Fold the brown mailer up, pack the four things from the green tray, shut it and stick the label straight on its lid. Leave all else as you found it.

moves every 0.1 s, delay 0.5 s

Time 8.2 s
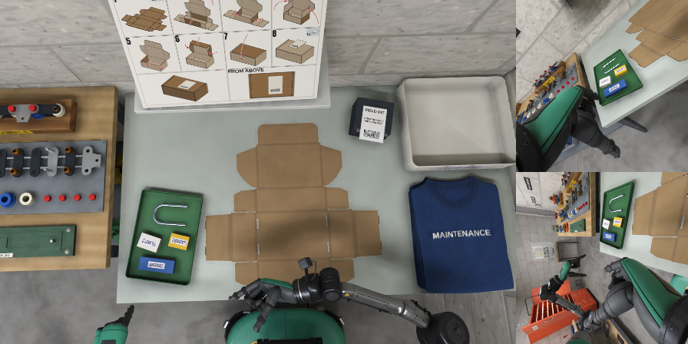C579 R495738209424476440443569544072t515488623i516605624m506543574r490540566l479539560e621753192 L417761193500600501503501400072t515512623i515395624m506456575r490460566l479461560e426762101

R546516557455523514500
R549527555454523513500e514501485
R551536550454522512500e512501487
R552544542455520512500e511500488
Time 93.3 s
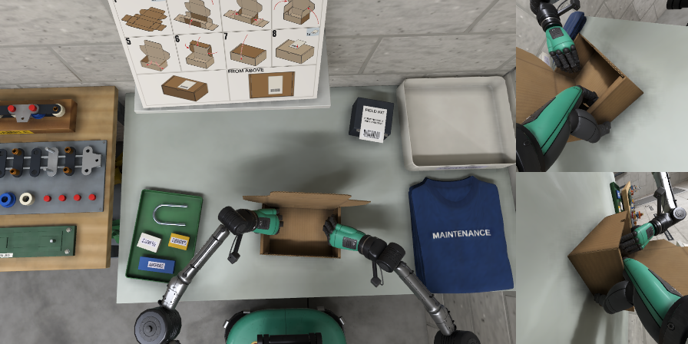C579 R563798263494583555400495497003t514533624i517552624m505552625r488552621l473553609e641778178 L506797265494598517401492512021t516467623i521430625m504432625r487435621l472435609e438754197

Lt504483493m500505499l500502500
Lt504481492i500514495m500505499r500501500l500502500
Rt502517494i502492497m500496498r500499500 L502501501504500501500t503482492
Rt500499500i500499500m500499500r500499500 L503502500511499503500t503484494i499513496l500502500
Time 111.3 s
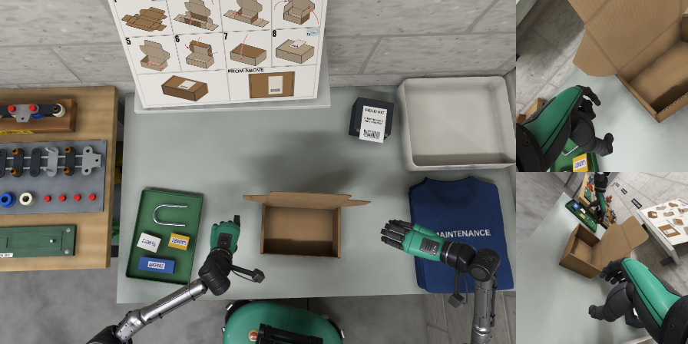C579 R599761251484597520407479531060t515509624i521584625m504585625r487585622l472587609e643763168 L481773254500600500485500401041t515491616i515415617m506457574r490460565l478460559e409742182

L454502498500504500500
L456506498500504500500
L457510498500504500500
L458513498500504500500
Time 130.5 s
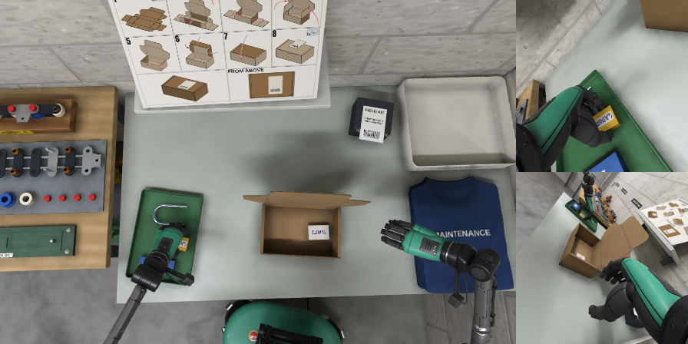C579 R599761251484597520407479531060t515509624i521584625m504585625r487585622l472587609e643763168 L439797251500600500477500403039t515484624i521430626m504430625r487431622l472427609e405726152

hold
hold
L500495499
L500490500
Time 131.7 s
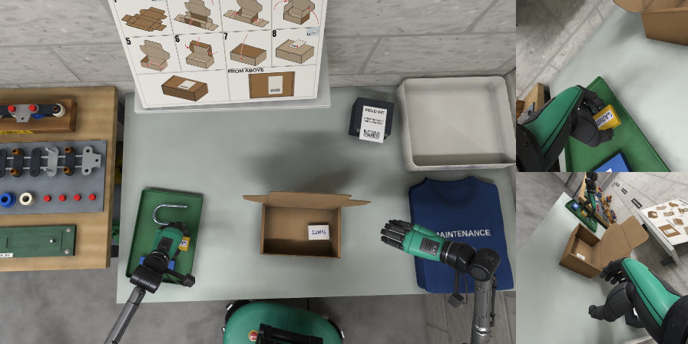C579 R599761251484597520407479531060t515509624i521584625m504585625r487585622l472587609e643763168 L442788251500600500477500403037t516482624i521430625m504430625r488431622l472433609e405726150

L549488504500497500500
L550490504500498500500
L551491504500498500500
L551492504501498500500
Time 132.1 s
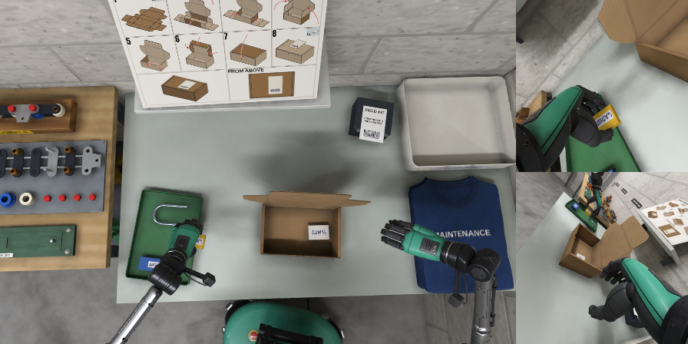C579 R599761251485597520407479531060t515509624i521584625m504585625r487585622l472587609e643763168 L457777253500600500479500402037t516482624i521430625m504430625r488431622l472433609e405729157

L552495504501498500500e534526556
L554498503500497500500e540520553
L555499504500497500500e547516550
L556501504500498500500e549512544
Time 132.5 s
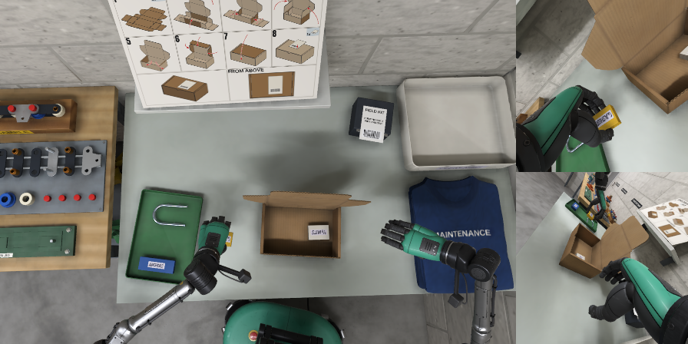C579 R599761251485597520407479531060t515509624i521584625m504585625r487585622l472587609e643763168 L479772254500600500483500401037t516482624i521430625m504430625r488431622l472433609e407739177

L556502503500498500500e551508538
L556501503501498500500e552505532
L556501503501498500500e553502526
L556502503500498499500e553499521
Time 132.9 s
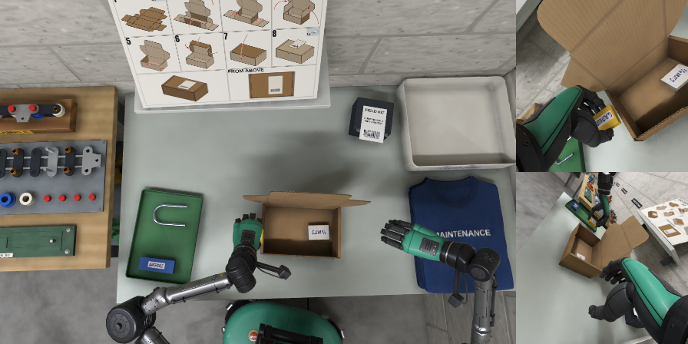C579 R599761251485597520407479531060t515509624i521584625m504585625r487585622l472587609e643763169 L502770256500600500488500401037t516482624i521430625m504430625r488431622l472433609e421751201

L556502503500497499500
L551502503t498486497m500503499r500502499
L532500502501499500500
hold
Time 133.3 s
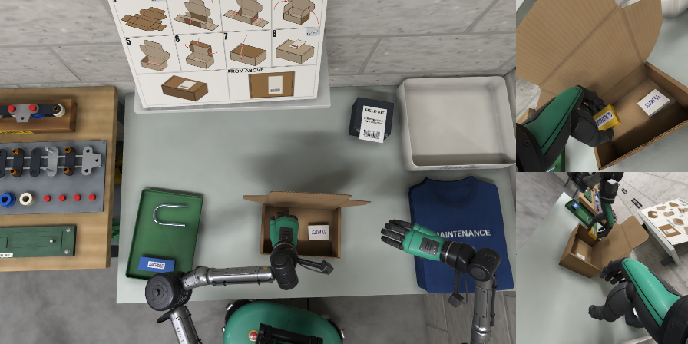C579 R599761251485597520407479531060t515509624i521584625m504585625r487585622l472587609e643763169 L526771259500600500491500400037t516482624i521430625m504430625r488431622l472433609e444755218

L500499500
hold
L500502500500500499500
L500513500t501486498r500502500
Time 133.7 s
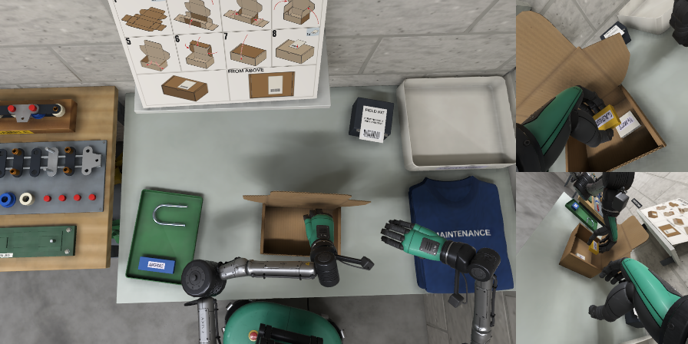C579 R599761251484597519407479531060t515509624i521584625m504585625r487585622l472587609e643763168 L549772260499600499495499400037t515482624i521430625m504430625r488430621l472433609e467754226

L499526499
L499532499
L500532500
L500527499e495509497
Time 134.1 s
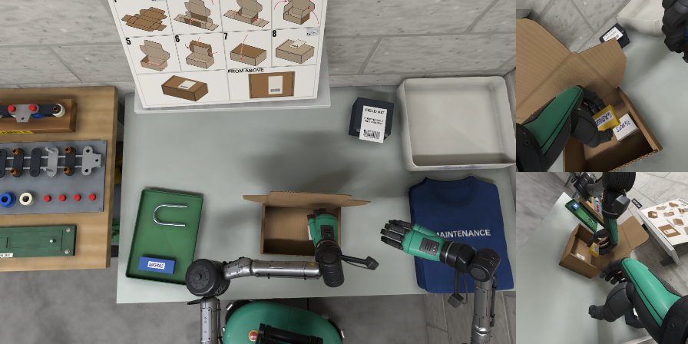C579 R599761251485597520407479531060t515509624i521584625m504585625r487585622l472587609e643763168 L550772260500600500495500400037t514482624i521430625m504430625r488430621l472433609e470754226

L500520499
L500512499
L499507500t501489498i499506499
L499503500t500496500i500502500m500501500r500501500
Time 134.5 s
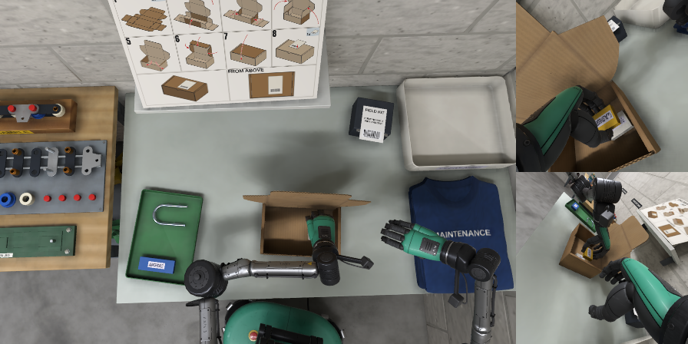C579 R599761251484597520407479531060t515509624i521584625m504585625r487585622l472587609e643763168 L550783260500600500495500400037t514482624i521430625m504430625r487430622l472433609e468759225

Lt500501500i500499500m500499500r500499500l500499500
Lm500498500r500498500l500498500
Lt500502500i500498500m500498500r500497500l500497500
Lt500502500i500498500m500497500r500497500l500497500
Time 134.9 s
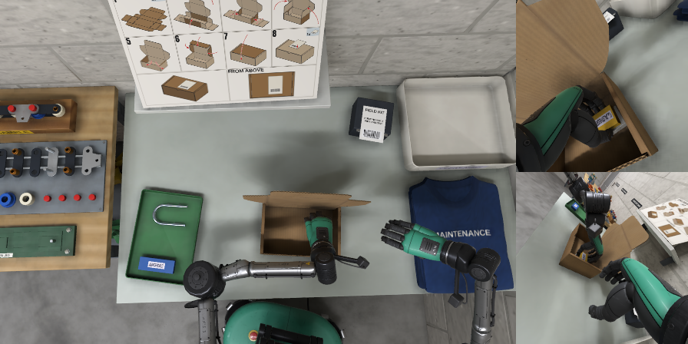C579 R599761251484597520407479531060t515509624i521584625m504585625r487585622l472587609e643763168 L550792260500600500495500400037t514482624i521430625m504430625r487430622l472433609e466763224

Lt500505500i500493500m500494500r500493500l500493500
Lt500503500i500493500m500494500r500492500l500488500
Lt500501500r500494500
Lm500498501l500493500
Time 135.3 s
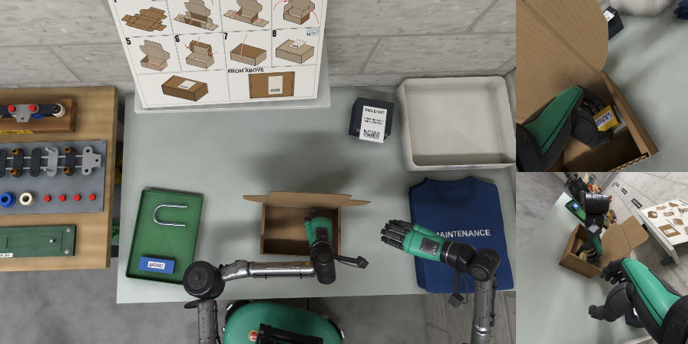C579 R599761251484597520407479531060t515509624i521584625m504585625r487585622l472587609e643763168 L550792260500600500495500400041t515484624i521428626m504428625r487429622l472432609e466763224

Lt500499500
Lm500499500
hold
hold
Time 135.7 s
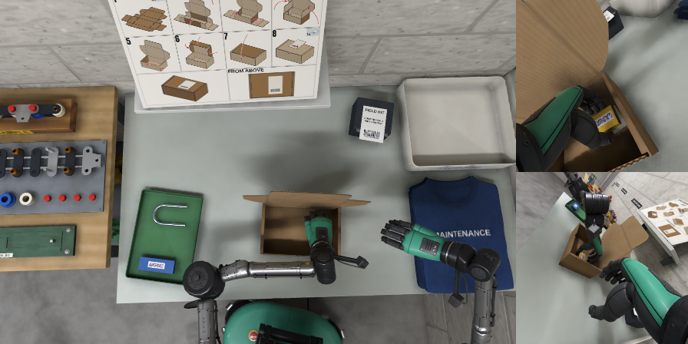C579 R599761251484597520407479531060t515509624i521584625m504585625r487585622l472587609e643763168 L550792260500600500495500400051t515488625i521422626m504422625r487421622l472422610e466763224

L500488500
L500475500
L500470500
L499472499
L494473500
L487477500t500497500i500503500m500503500r500503500l500501500
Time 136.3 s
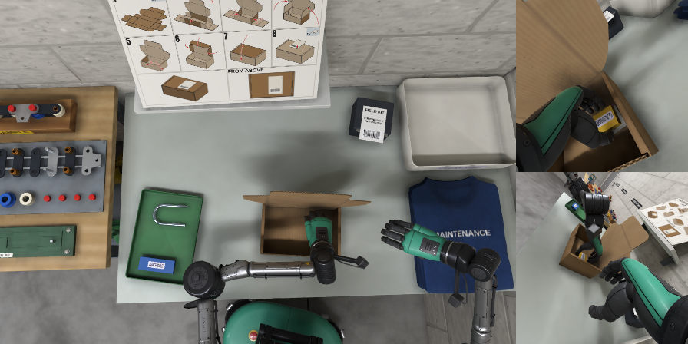C579 R599761251484597520407479531060t515509624i521584625m504585625r487585622l472587609e643763168 L550792260500600500495500400051t515487624i521421626m504420625r487420622l472418610e466763224

L474482501t500491500i500509500m500508500r500509500l500507500e479491498
L462488502t500488500i500512500m500512500r500512500l500510500e466494494
L452492503t500499500i500501500m500501500r500507500l501507499e457498488
L446495503t501494499i500503499m500501500r500505500l501507499e452500483
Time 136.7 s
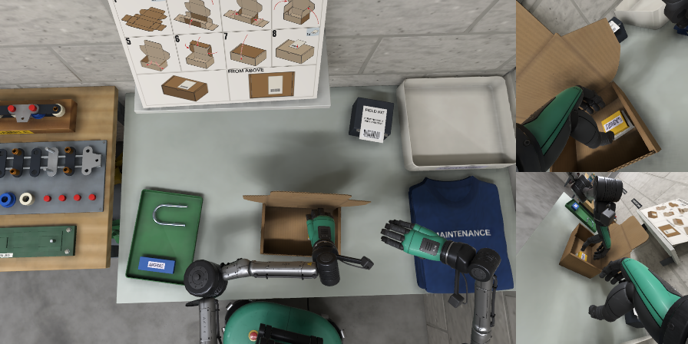C579 R599761251484597520407479531060t515509624i521584625m504585625r487585622l472587609e643763168 L549779260500600500495500400051t515487624i521421626m504420625r487420622l472418610e467759225

L444497502t500499500i500503500m500502500l500501500e450498478
L444497502t500496500m500505500l500503500
L444496502t500497500m500505500
L445497502t500495499i500502499m500501500
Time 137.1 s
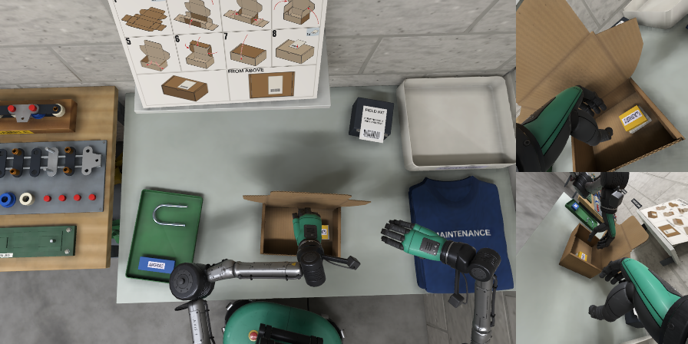C579 R599761251484597520407479531060t515509624i521584625m504585625r487585622l472587609e643763168 L537772261500600500495500400033t515478625i521430626m504429625r487429622l472426610e459755224

L445497502t500498500i500501500m500501500
L444496503t500498500i500502500
L445497503t501494499i500504499m500502499
L446499502t500501500i500499500m500501500
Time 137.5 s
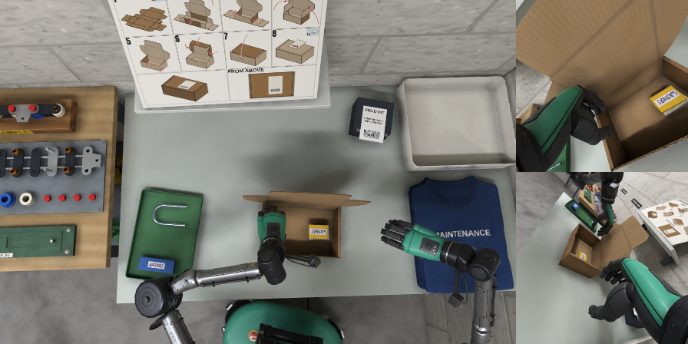C579 R599761251484597520407479531060t515509624i521584625m504585625r487585622l472587609e643763168 L512771262501600500495500400029t515476624i521433626m504431625r487432622l472430609e437755215

L446502502t500502500
L447504503499500500500
L448507503
L449509503
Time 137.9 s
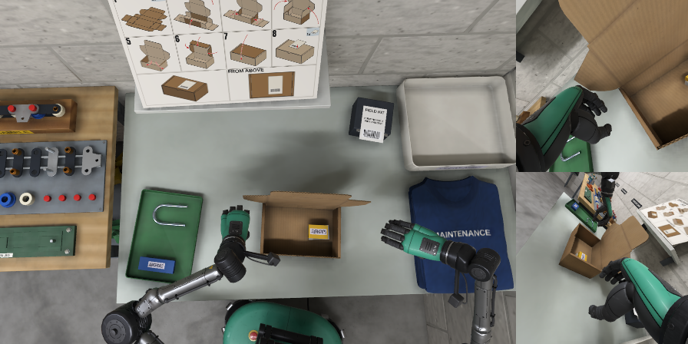C579 R599761251484597520407479531060t515509624i521584625m504585625r487585622l472587609e643763168 L488769263500600500495500400024t515473624i521434626m504433625r487432622l473431609e419751198

L451511502e494484469
L453512502
L457517503
L461522502
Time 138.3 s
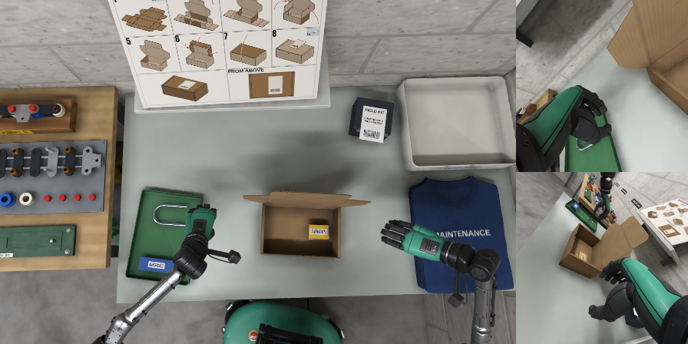C579 R599761251484597520407479531060t515509624i521584625m504585625r487585622l472587609e643763168 L464771264500600500495500400025t515473624i521433626m504433625r487432622l473431609e408741179

L465525502
L469525502
L481516501
L494506500
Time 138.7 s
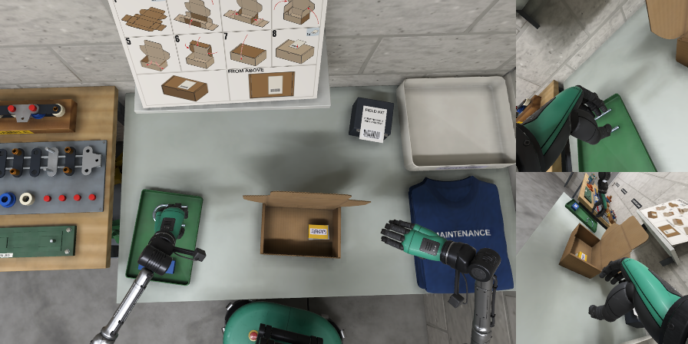C579 R599761250484597520407479531060t515509624i521584625m504585625r487585622l472587609e643763168 L443776265500600500495500400025t515473624i521433626m504433625r487432622l473431609e405733165

hold
hold
L500499500
hold
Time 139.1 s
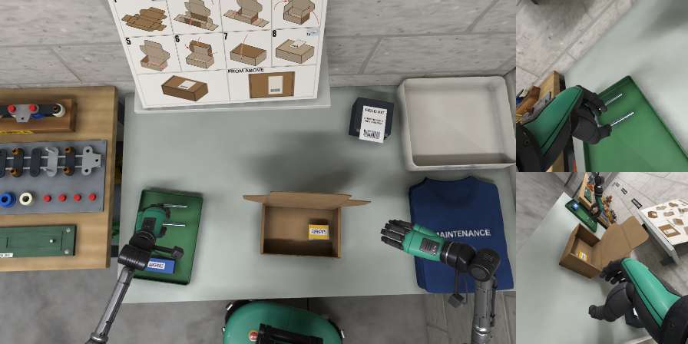C579 R599761251484597520407479531060t515509624i521584625m504585625r487585622l472587609e643763168 L428786265500600500495500400025t515473624i521433626m504433625r487432622l473431609e405730160

Lt500504501i499494501m500503498r500501499
Lt500514502i498484502m501516486r501512493l501505499
Lt500528501i496471500m501521469r502524476l504519489
Lt500531499i495471498m502519460r502526457l507529471
Lm501509468r502513457l505524460
Lt500513498i497490498m501501482r501504470l502511466
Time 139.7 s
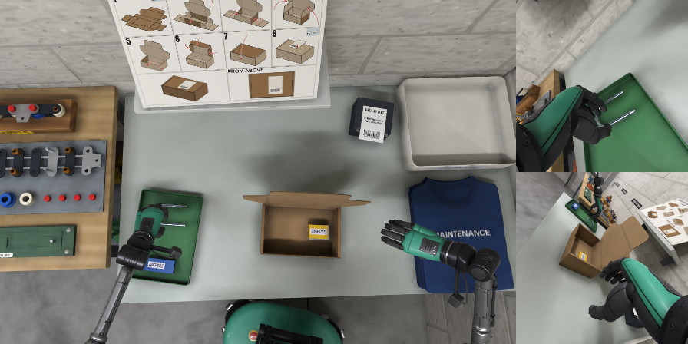C579 R599761251484597520407479531060t515509624i521584625m504585625r487585622l472587609e643763168 L428787265500600500495500400025t515473624i521433626m504433625r487432622l473431609e405730160

Lt500507498i499495498m500500491l500502481
Lm500499495r500500495
Lr500500498
Ll501500498
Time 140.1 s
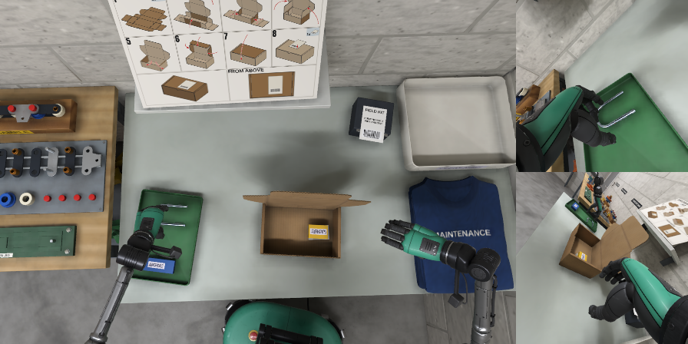C579 R599761251484597520407479531060t515509624i521584625m504585625r487585622l472587609e643763168 L428787265500600500495500400053t515498626i518406627m505455595r489457597l477451597e405730160

Lt500491501i500504500l500499497
L500501499t500485501i500509500
L500502499t500485499i500510500
L500503500t500487493i500506499
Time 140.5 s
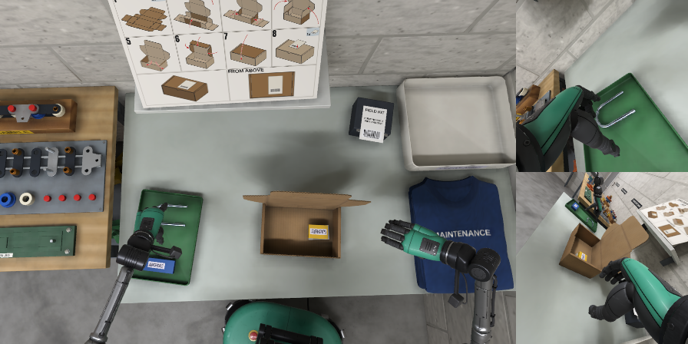C579 R599761251484597520407479531060t515509624i521584625m504585625r487585622l472587609e643763168 L428787266500600500495500400069t515512623i515398625m506457575r490460567l479462563e405730160

L500503500t500487485i500507491
L500503500t500489485i500511484
L500503500t501490489i501510483
L500503500t501488495i501509489
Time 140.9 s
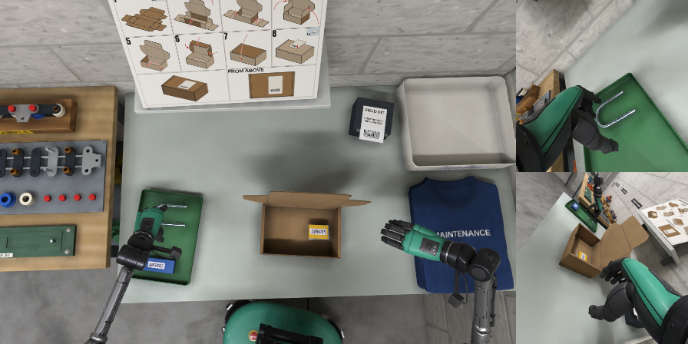C579 R599761251484597520407479531060t515509624i521584625m504585625r487585622l472587609e643763168 L428787265500600500495500400055t515501624i515406627m506456574r490460566l479461560e405730160

L500503499t501492498i501510496
L500502499i501507499
L500502500t501500500i501505500
L500503500t500501500i500504500
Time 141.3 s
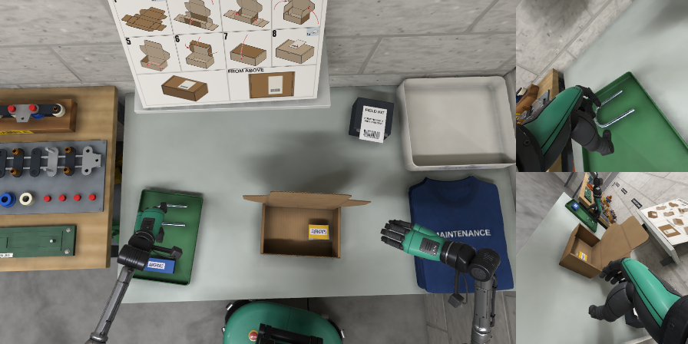C579 R599761251484597520407479531060t515509624i521584625m504585625r487585622l472587609e643763168 L428788266500600500495500400032t516485610i515420614m506456574r490460566l478461560e405730160

L500503500
L500502500t500497500i500502500
L500502500t500499500
L500503500t500497499i500503499m500500498r500499498l500500499
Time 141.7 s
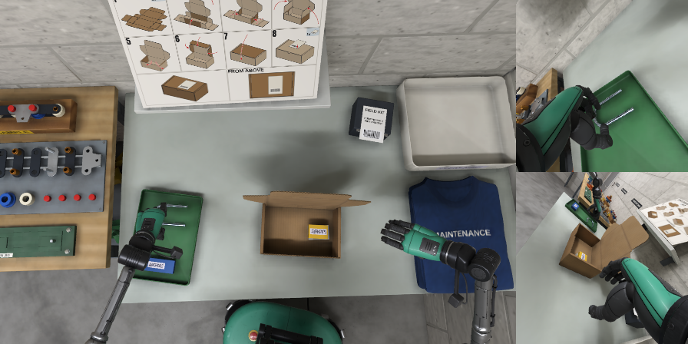C579 R599761251484597520407479531060t515509624i521584625m504585625r487585622l472587609e643763168 L428790265500600500495500400018t517476606i517430607m506456574r490460566l478461560e405730160

L500503499t500498500i500501500m501500500r500499500l501500500
L500503499t500498499i500502499m501500500r500500499l501500500
L499502500t501499500i500499500m500500501r500500501
L499502500
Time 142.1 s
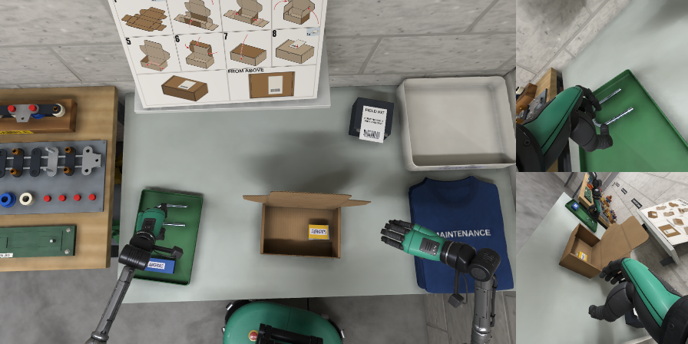C579 R599761251484597520407479531060t515509624i521584625m504585625r487585622l472587609e643763168 L428791266500600500495500400016t517476607i517433608m506456574r490460566l478461560e405730161

L500503500i500499501
L500503500
L500502500
L500502500
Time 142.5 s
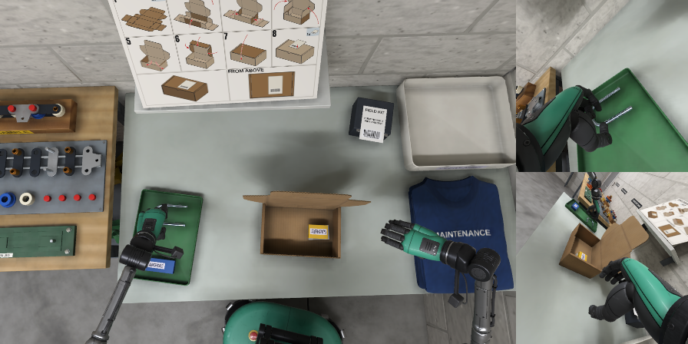C579 R599761251484597520407479531060t515509624i521584625m504585625r487585622l472587609e643763168 L428792265500600500495500400013t517473606i517434607m507456574r490460566l479461560e405730161

L500503499
L500503499
L500506500
L500514500
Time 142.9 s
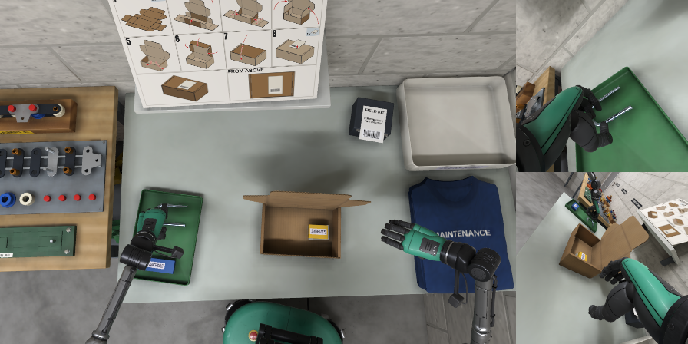C579 R599761251484597520407479531060t515509624i521584625m504585625r487585622l472587609e643763168 L428794265500600500495500400013t518473606i517433608m506456574r490460566l479461560e405731161

L500518500
L500515500
L500508500
L500503499
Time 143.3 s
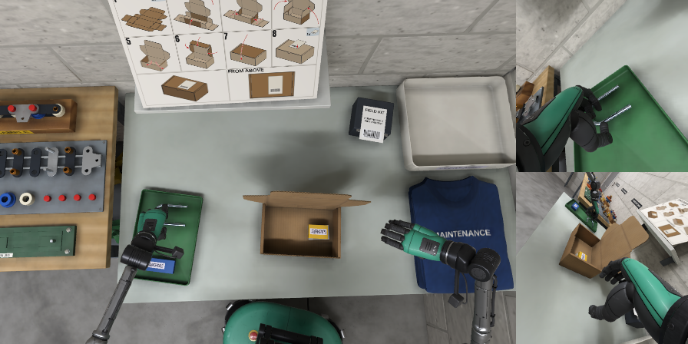C579 R599761251484597520407479531060t515509624i521584625m504585625r487585622l472587609e643763168 L428795265500600500495500400013t518473606i517433608m506456574r490460566l479461560e405731161

hold
hold
Lt500499500i500501500
Lt500495500i500504500
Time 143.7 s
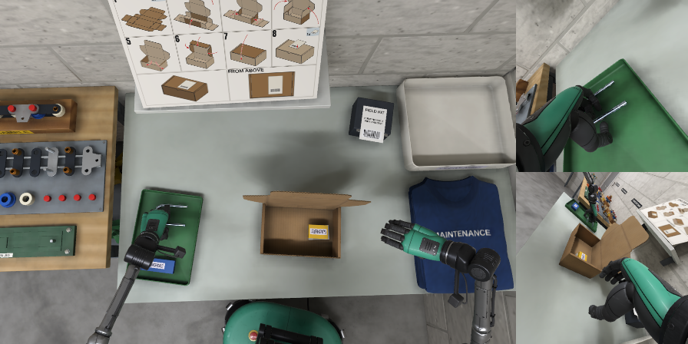C579 R599761251484597520407479531060t515509624i521584625m504585625r487585622l472587609e643763168 L428802266500600500495500400013t518473606i518433608m506456574r490460566l479461560e405731163

hold
Li500504501
Li501504501
Lt500499501i501504501
Lt500498500i501505500
Lt500497500i500505500
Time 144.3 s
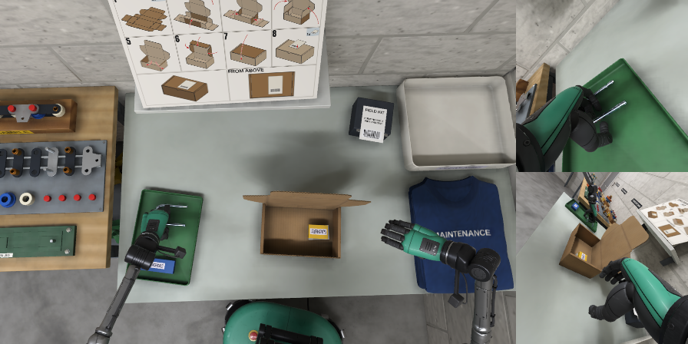C579 R599761251484597520407479531060t515509624i521584625m504585625r487585622l472587609e643763168 L428802266500600500495500400011t518472606i518434607m506456574r490460566l479461560e405731163

Lt500497500i500505501
Lt500497500i500504501
Lt500501500i500501500
Lt501495496i501505496m500500498r500500498l500500499
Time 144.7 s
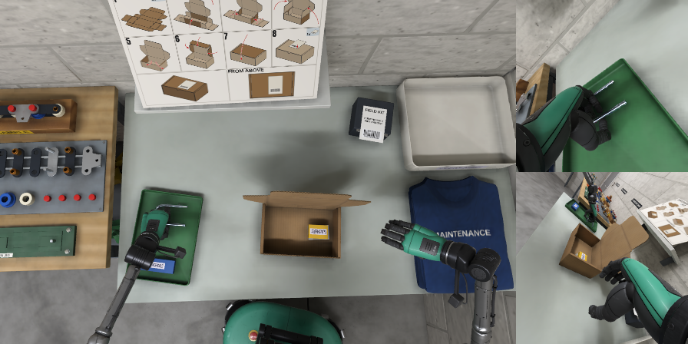C579 R599761251484597520407479531060t515509624i521584625m504585625r487585622l472587609e643763168 L428802265500600500495500400005t518468606i518439608m506456574r490460566l479461560e405731163

Lt501489493i502510493m500500497r500500497l500500497
Lt502486492i503512492m500500497
Lm500500497r500500497l501500497
Lt502487494i503513493m500500497r500500497l501499497
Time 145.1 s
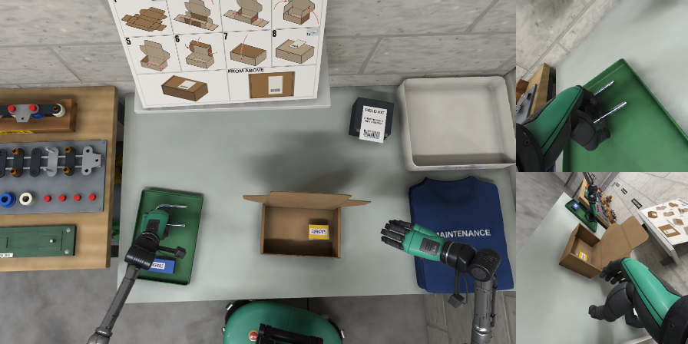C579 R599761250484597520407479531060t515509624i521584625m504585625r487585622l472587609e643763168 L428802266500600500495500400000t518465607i519444608m506456574r490460566l479461560e405731163

Lt501487494m500500497
Lm500500497r500500497l500500498
Li503514492m500500497l500500498
Lm500500497r500499497l500500498
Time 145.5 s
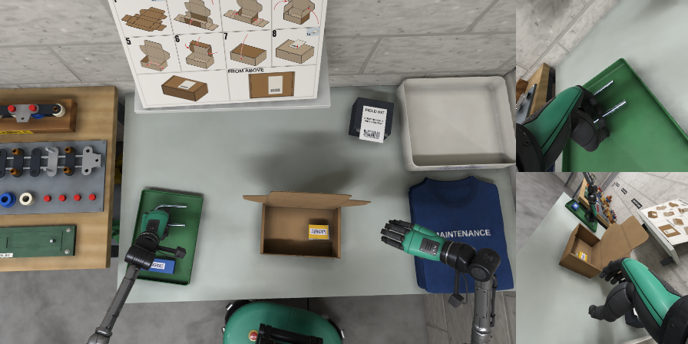C579 R599761251484597520407479531060t515509624i521584625m504585625r487585622l472587609e643763168 L428802265500600500495500400000t518463605i519445606m506456571r490460563l479461557e405731163

L500498500
L500494500m500499497r499499498l500499498
L500491500
L500489500
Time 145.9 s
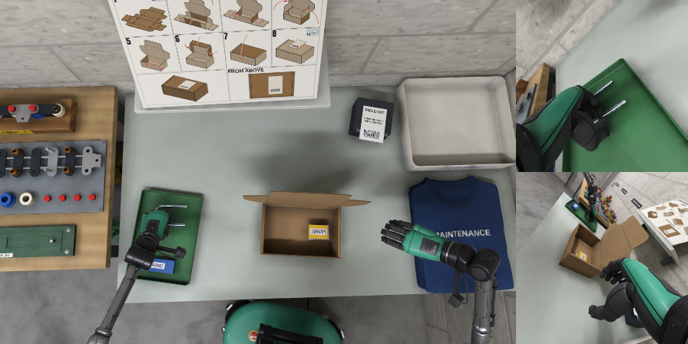C579 R599761250484597520407479531060t515509624i521584625m504585625r487585622l472587609e643763168 L428802265500600500495500400000t518463605i519445607m506456567r490460560l479460554e405731163

L500487500i503514490r500499499l500499499
L500484500
L500481500
L500480500
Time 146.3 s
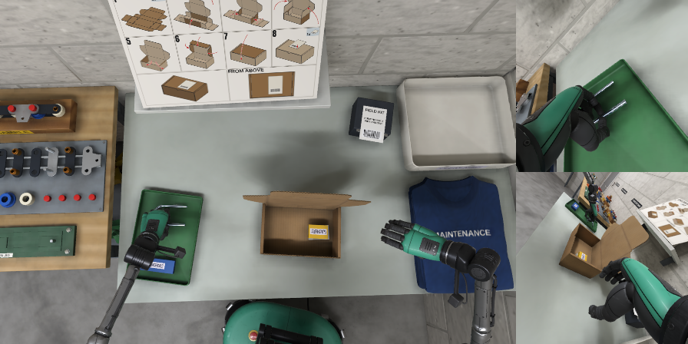C579 R599761251484597520407479531060t515509624i521584625m504585625r487585622l472587609e643763168 L428800265500600500495500400000t518463606i519445608m506456564r490459557l479460552e405731162

L500486500
hold
hold
hold
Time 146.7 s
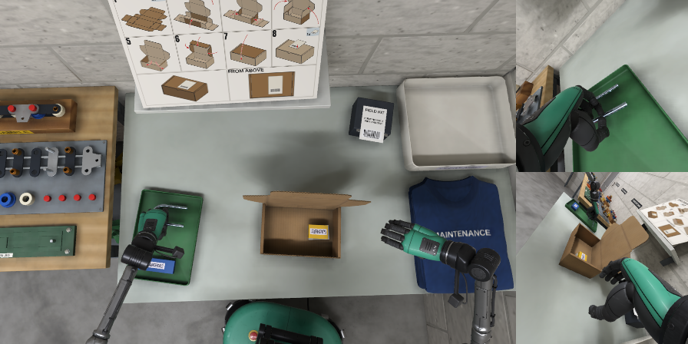C579 R599761251484597520407479531060t515509624i521584625m504585625r487585622l472587609e643763168 L428795265500600500495500400000t517463605i519445608m506455563r490458556l478458551e405730161

L510490497
L521480495
L526477495
L529480495e500505504
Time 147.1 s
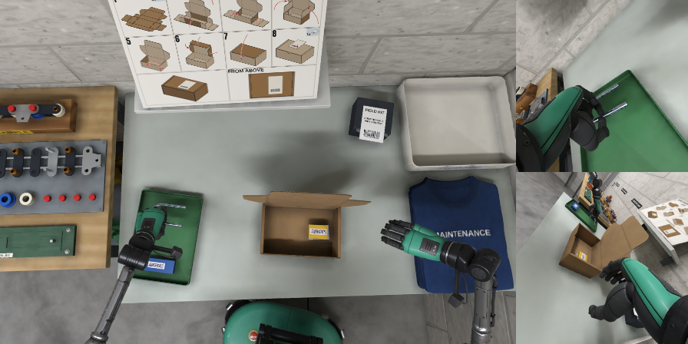C579 R599761251484597520407479531060t515509624i521584625m504585625r487585622l472587609e643763168 L428790265500600500495500400000t517463605i519445608m506455563r490458556l478458551e405730161

L533484495e500507508
L537488495e500508511
L540490494
L542492494
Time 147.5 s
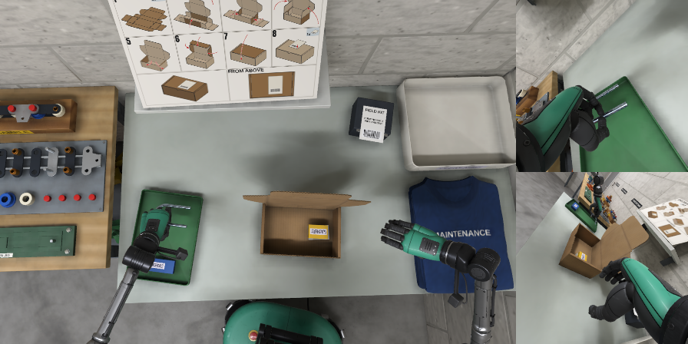C579 R599761251484597520407479531060t515509624i521584625m504585625r487585622l472587609e643763168 L433785264500600500495500400000t517463605i519445608m506455563r490458556l478458551e405729160

L543492494
L543492494
L544493495
L546495495501500500500t502488494i503514489r500499499
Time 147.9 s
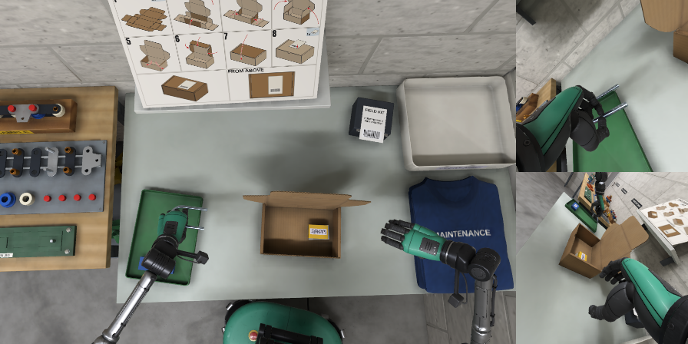C579 R599761251484597520407479531060t515509624i521584625m504585625r487585622l472587609e643763169 L449779262500600500495500400000t517463605i519445608m506455563r490458556l478458551e405732163

L548497495
L549499495e523523543
L551501495
L553502495
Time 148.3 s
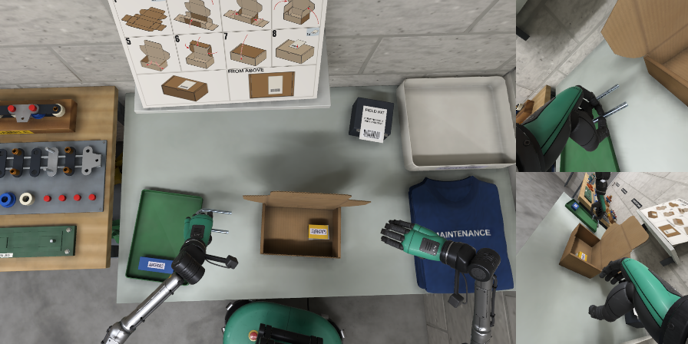C579 R599761251485597520407479531060t515509624i521584625m504585625r487585622l472587609e643763169 L467776260500600500495500400000t517463605i519445608m506455563r490458556l478458551e406738173

L553503495
L553502495
L553502495
L549502495e543506529
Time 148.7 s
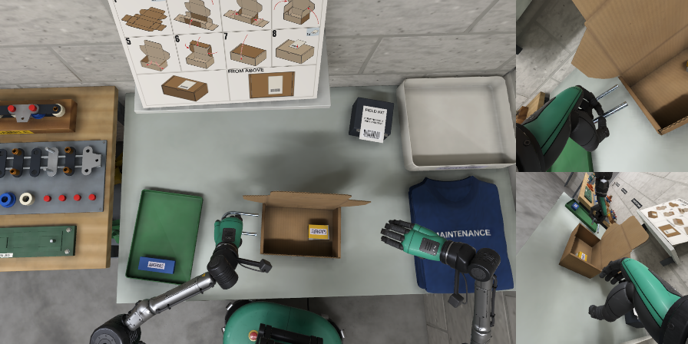C579 R599761251485597520407479531060t515509624i521584625m504585625r487585622l472587609e643763169 L489775258500600500495500400000t517463605i519445608m506455563r490457556l478458550e413748191

L530501496
L510500498
hold
hold
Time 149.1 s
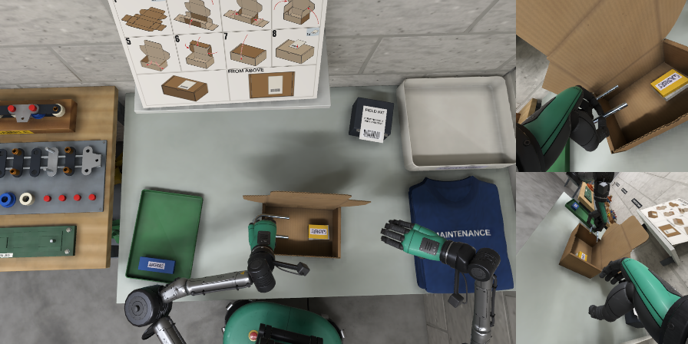C579 R599761251485597520407479531060t515509624i521584625m504585625r487585622l472587609e643763168 L512777256500600500495500400000t517463605i519445608m506455563r490457556l478458550e430757209

hold
hold
L500518500t503489495i504514488
L499537500
